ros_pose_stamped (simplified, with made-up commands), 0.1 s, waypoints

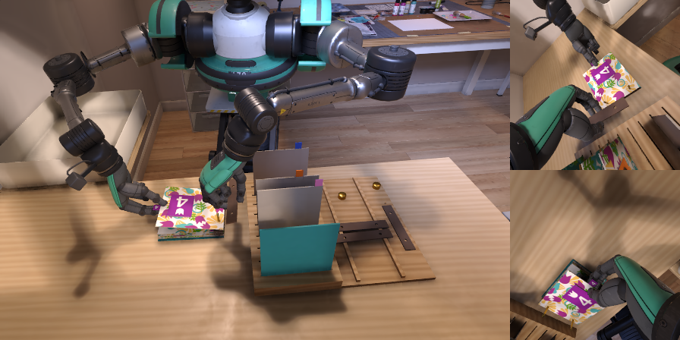R 514 -145 49, -16 84 -51, 10 -51 -86, 1, tips 15 38 124, 24 55 125, 7 54 126, -11 43 56, -22 42 50. L 541 37 110, -4 23 -97, -15 96 23, 17, tips 15 -30 124, 24 -62 125, 6 -63 125, -10 -43 56, -22 -42 51. Base. Camera 990 154 570, -76 -11 -64, -12 99 -3
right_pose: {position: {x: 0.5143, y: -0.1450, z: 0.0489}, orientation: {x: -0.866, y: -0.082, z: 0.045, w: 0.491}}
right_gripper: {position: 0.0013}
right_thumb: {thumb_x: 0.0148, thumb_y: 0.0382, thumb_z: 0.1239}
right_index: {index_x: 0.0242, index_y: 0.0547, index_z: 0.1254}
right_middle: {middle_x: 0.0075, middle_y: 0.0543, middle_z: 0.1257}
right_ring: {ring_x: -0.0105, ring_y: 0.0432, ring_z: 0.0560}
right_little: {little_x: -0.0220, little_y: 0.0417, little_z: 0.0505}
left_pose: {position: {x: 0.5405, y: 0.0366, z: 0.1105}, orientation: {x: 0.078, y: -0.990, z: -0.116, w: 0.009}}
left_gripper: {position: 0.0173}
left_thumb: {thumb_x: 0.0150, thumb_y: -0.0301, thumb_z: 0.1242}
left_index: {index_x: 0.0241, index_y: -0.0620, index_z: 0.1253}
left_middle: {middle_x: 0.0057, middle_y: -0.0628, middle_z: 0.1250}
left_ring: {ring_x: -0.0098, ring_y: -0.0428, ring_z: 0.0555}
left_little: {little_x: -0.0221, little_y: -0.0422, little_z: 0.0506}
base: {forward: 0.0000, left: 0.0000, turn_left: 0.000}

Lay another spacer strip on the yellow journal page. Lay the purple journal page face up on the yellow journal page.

right_pose: {position: {x: 0.5154, y: -0.1509, z: 0.0481}, orientation: {x: -0.885, y: -0.082, z: 0.043, w: 0.455}}
right_gripper: {position: 0.0074}
right_thumb: {thumb_x: 0.0147, thumb_y: 0.0356, thumb_z: 0.1239}
right_index: {index_x: 0.0242, index_y: 0.0587, index_z: 0.1255}
right_middle: {middle_x: 0.0075, middle_y: 0.0583, middle_z: 0.1257}
right_ring: {ring_x: -0.0103, ring_y: 0.0430, ring_z: 0.0559}
right_little: {little_x: -0.0215, little_y: 0.0413, little_z: 0.0513}
left_pose: {position: {x: 0.5145, y: 0.0051, z: 0.1025}, orientation: {x: 0.086, y: -0.995, z: -0.047, w: 0.006}}
left_gripper: {position: 0.0033}
left_thumb: {thumb_x: 0.0160, thumb_y: -0.0432, thumb_z: 0.1207}
left_index: {index_x: 0.0228, index_y: -0.0545, index_z: 0.1226}
left_middle: {middle_x: 0.0056, middle_y: -0.0576, middle_z: 0.1233}
left_ring: {ring_x: -0.0100, ring_y: -0.0421, ring_z: 0.0562}
left_little: {little_x: -0.0214, little_y: -0.0413, little_z: 0.0512}
base: {forward: -0.0002, left: 0.0003, turn_left: 0.000}
